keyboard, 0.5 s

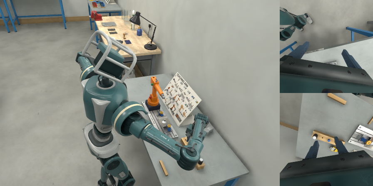R 378 970 742, 0 100 0, -79 0 62, 52. L -127 1026 1266, 1 100 0, 18 0 98, 110. Base. Camera 1956, 3 62 78, 100 -5 0

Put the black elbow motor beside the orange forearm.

R> d70 f91 s24 e18
